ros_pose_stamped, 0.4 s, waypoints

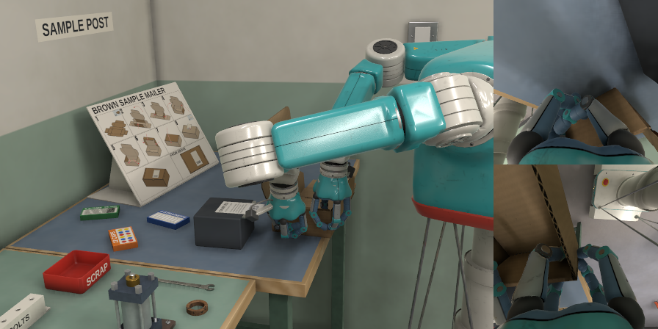R 332 118 31, 7 1 -100, -74 67 -4, 7, tips 0 -14 121, 10 0 120, 0 6 116, -10 0 119. L 399 188 11, 10 -23 -97, 91 41 0, 0, tips 0 -25 79, -15 0 93, 0 1 108, -104 0 100. Base. Camera -244 1159 554, 58 -75 -30, -80 -60 -4
right_pose: {position: {x: 0.3316, y: 0.1181, z: 0.0310}, orientation: {x: -0.404, y: 0.914, z: -0.007, w: 0.033}}
right_gripper: {position: 0.0068}
right_thumb: {thumb_x: 0.0000, thumb_y: -0.0141, thumb_z: 0.1206}
right_index: {index_x: 0.0102, index_y: 0.0000, index_z: 0.1200}
right_middle: {middle_x: 0.0000, middle_y: 0.0060, middle_z: 0.1160}
right_ring: {ring_x: -0.0099, ring_y: 0.0000, ring_z: 0.1192}
left_pose: {position: {x: 0.3990, y: 0.1875, z: 0.0113}, orientation: {x: 0.538, y: 0.834, z: -0.069, w: 0.104}}
left_gripper: {position: 0.0000}
left_thumb: {thumb_x: 0.0000, thumb_y: -0.0250, thumb_z: 0.0793}
left_index: {index_x: -0.0146, index_y: 0.0000, index_z: 0.0925}
left_middle: {middle_x: 0.0000, middle_y: 0.0006, middle_z: 0.1082}
left_ring: {ring_x: -0.1044, ring_y: 0.0000, ring_z: 0.0998}
base: {forward: 0.0000, left: 0.0000, turn_left: 0.000}

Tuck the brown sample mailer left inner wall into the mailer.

right_pose: {position: {x: 0.3318, y: 0.1180, z: 0.0315}, orientation: {x: -0.404, y: 0.914, z: -0.007, w: 0.031}}
right_gripper: {position: 0.0000}
right_thumb: {thumb_x: -0.0010, thumb_y: 0.0079, thumb_z: 0.1046}
right_index: {index_x: 0.0012, index_y: -0.0080, index_z: 0.1150}
right_middle: {middle_x: -0.0060, middle_y: -0.0070, middle_z: 0.1060}
right_ring: {ring_x: 0.0131, ring_y: -0.0090, ring_z: 0.1012}
left_pose: {position: {x: 0.3968, y: 0.1910, z: -0.0038}, orientation: {x: 0.536, y: 0.837, z: -0.061, w: 0.087}}
left_thumb: {thumb_x: 0.0000, thumb_y: -0.0233, thumb_z: 0.0848}
left_index: {index_x: -0.0184, index_y: 0.0000, index_z: 0.0831}
left_middle: {middle_x: 0.0000, middle_y: 0.0099, middle_z: 0.0988}
left_ring: {ring_x: -0.0989, ring_y: 0.0000, ring_z: 0.1060}
base: {forward: 0.0002, left: 0.0000, turn_left: 0.000}
